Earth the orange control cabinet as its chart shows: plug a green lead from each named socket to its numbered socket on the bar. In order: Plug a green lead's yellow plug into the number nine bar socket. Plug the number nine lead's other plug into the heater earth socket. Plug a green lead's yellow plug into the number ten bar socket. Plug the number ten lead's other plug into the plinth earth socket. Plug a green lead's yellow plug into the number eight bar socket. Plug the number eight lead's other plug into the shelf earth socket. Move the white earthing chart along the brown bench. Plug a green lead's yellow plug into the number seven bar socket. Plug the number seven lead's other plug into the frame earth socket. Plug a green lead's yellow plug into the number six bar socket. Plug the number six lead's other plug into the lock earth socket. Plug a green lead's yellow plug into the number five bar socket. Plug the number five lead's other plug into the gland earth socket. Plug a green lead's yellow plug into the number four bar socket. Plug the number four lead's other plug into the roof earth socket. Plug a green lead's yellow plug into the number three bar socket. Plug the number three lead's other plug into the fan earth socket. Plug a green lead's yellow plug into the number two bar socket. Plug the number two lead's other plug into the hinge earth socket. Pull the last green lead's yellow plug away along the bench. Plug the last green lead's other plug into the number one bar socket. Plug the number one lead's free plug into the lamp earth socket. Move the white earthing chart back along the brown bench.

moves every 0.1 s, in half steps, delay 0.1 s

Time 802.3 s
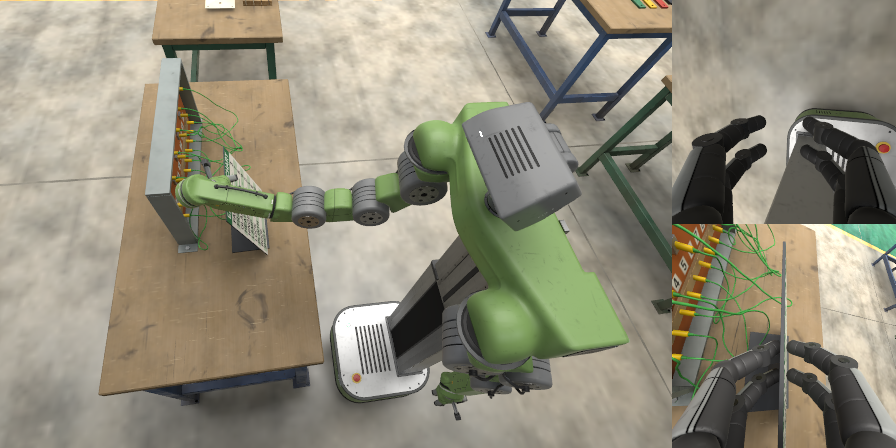C561 R429757425515577562593467519011t518487646i518514646m482513646r482487646e496721384 L634879273528596492405527488040t518528647i518472647m482472647r482528647e613742278

Rt500490500i500509500r500489500
Rt500497500i500504500r500496500
hold
hold
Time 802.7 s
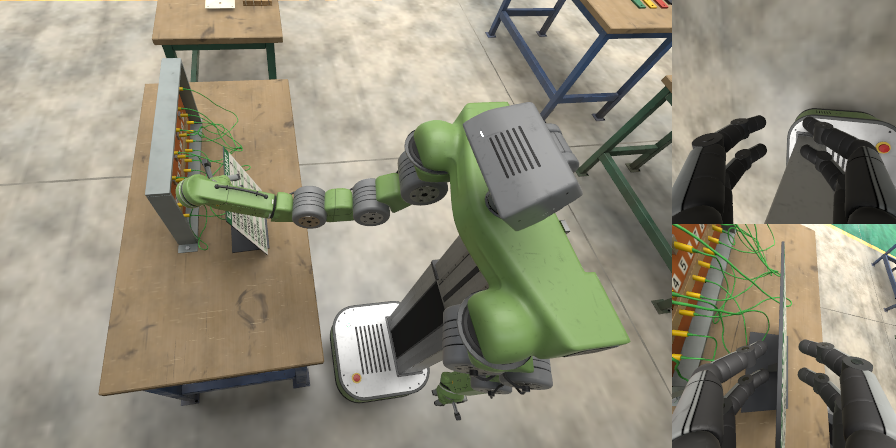C561 R429757425515577562593467519034t518475646i518525646m482525647r482475646e496721384 L634879273528596492405527488040t518528647i518472647m482472647r482528647e613742278

hold
R502494500
R500486500
R494474497
R488458497
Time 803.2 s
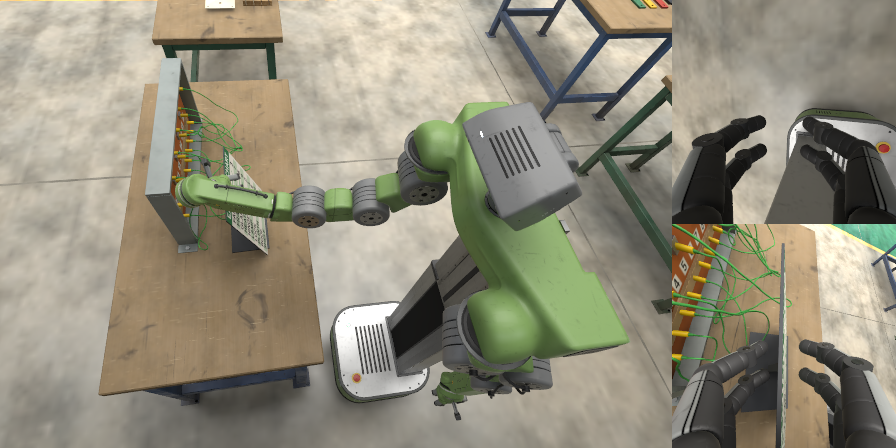C561 R429755425515577562593467519034t518475646i518525646m482525647r482475646e495719384 L634879273528596492405527488040t518528647i518472647m482472647r482528647e613742278

R484444496
R480436496
R486440496
R502454498
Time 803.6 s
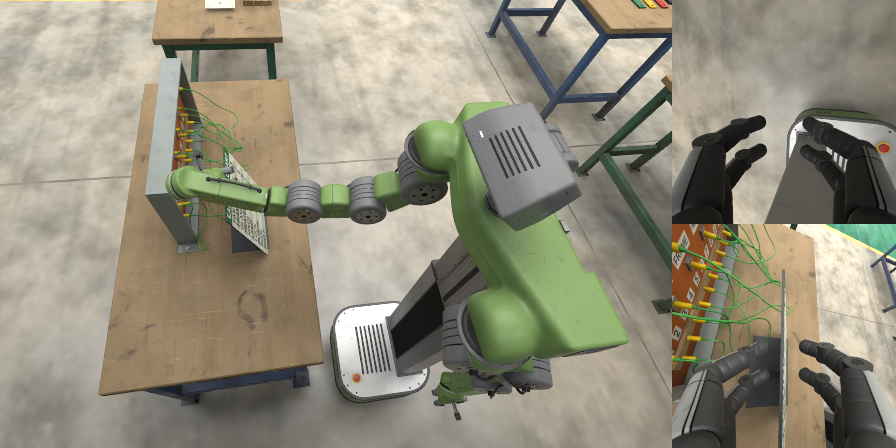C561 R425744424515577562593467519034t518475646i518525646m482525647r482475646e491710384 L634879273528596492405527488040t518528647i518472647m482472647r482528647e613742278

R526470503
R555480509
R577482512
R587484513
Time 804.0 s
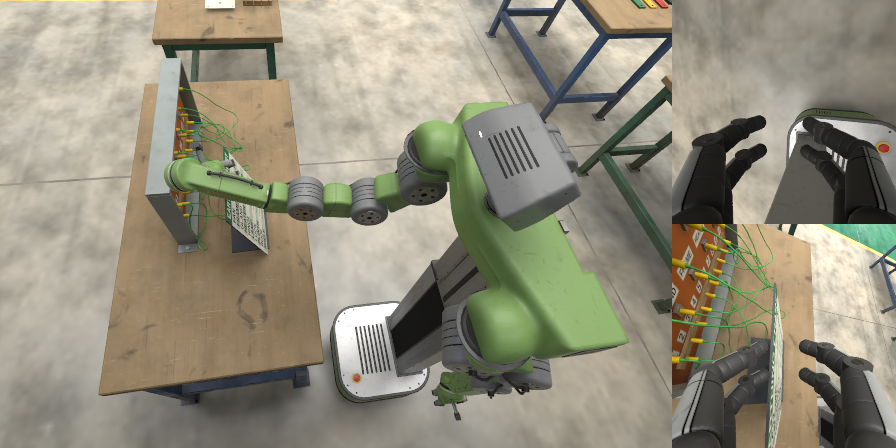C561 R434737425514578562593468519034t518475646i518525646m482525647r482475646e499712384 L634879273528596492405527488040t518528647i518472647m482472647r482528647e613742278

R585486513
R575490511
R561492510
R544494505
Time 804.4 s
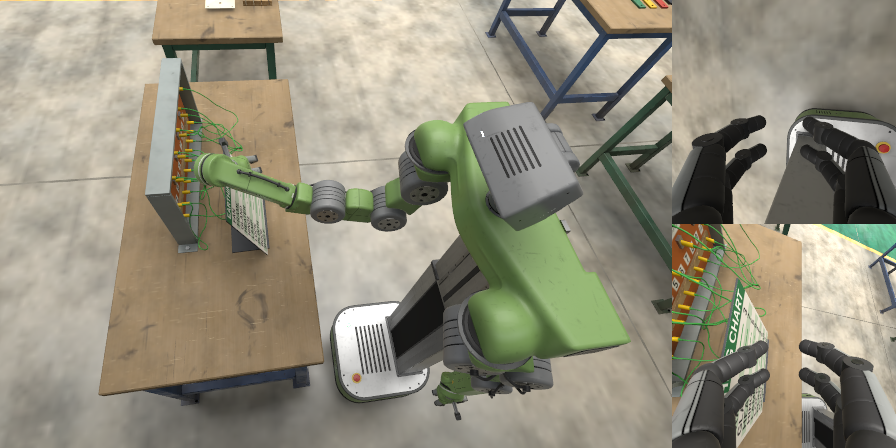C561 R448735427513578562593469520034t518475646i518525646m482525647r482475646e512715385 L634879273528596492405527488040t518528647i518472647m482472647r482528647e613742278

R526496503
R512498501
R504500502
R502500502
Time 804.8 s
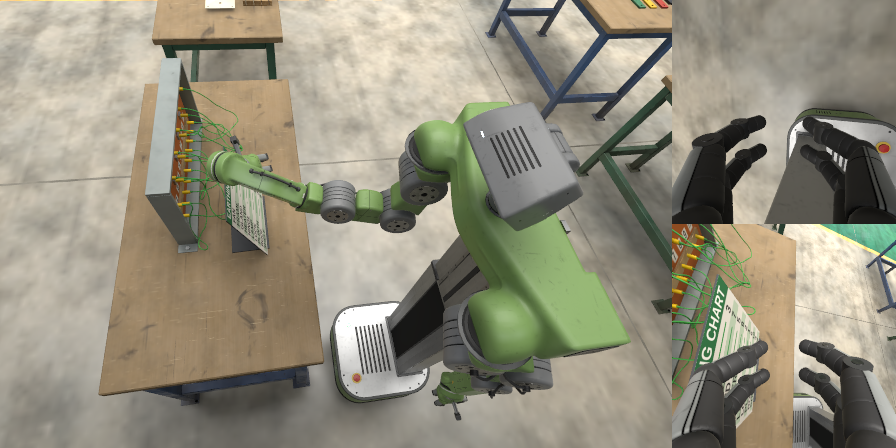C561 R453734427514577562593468519034t518475646i518525646m482525647r482475646e515714385 L634879273528596492405527488040t518528647i518472647m482472647r482528647e613742278

hold
B499500500
B492500500
B480500500
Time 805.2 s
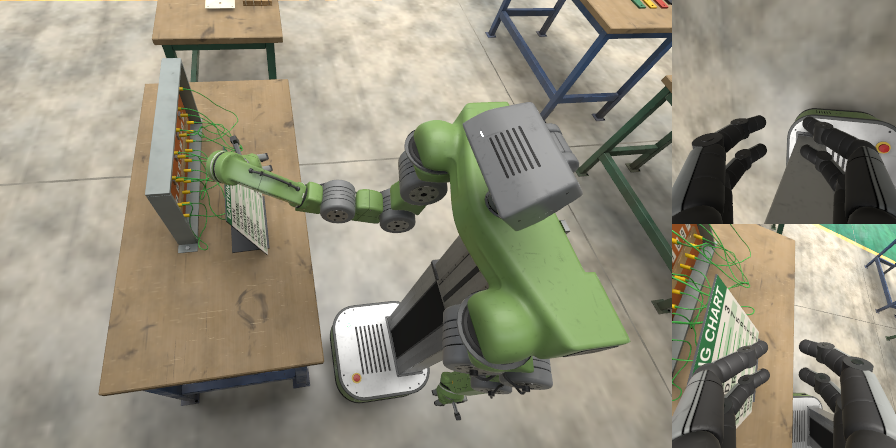C561 R453734428515577562593467519034t518475646i518525646m482525647r482475646e516714385 L635879273528596492405527488040t518528647i518472647m482472647r482528647e614742278

B467499500
B457499500
B448499500
B442499500
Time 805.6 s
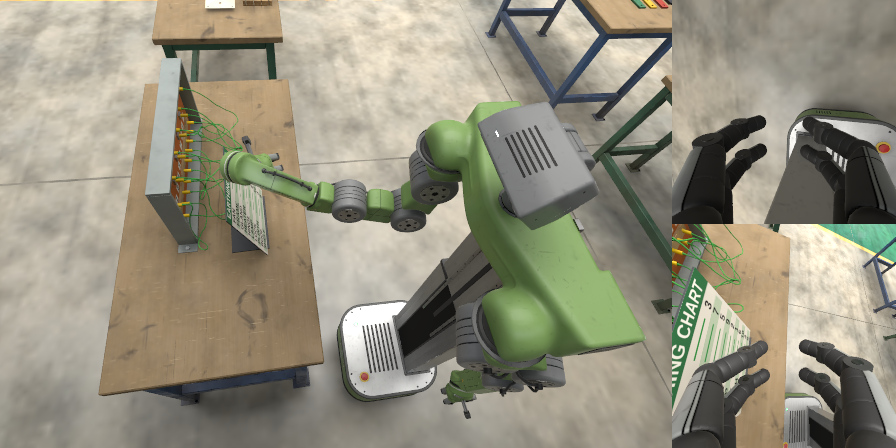C561 R468734430515577562593467519034t518475646i518525646m482525647r482475646e534714388 L649879275529595492405528488040t518528647i518472647m482472647r482528647e632742281

B439499501
B440499501
B443499500
B448499500
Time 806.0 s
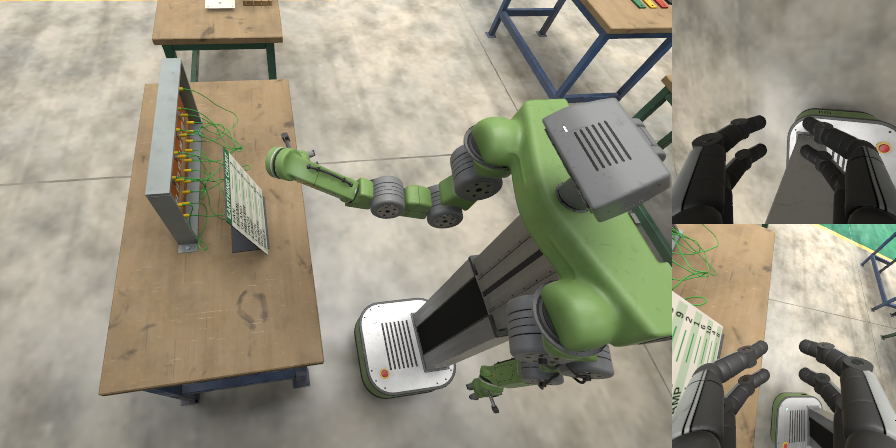C561 R494734433514577562593468519034t518475646i518525646m482525647r482475646e558714391 L675879278528596492405527488040t518528647i518472647m482472647r482528647e657742284

B455499500
B465499500
B477500500
B490500500
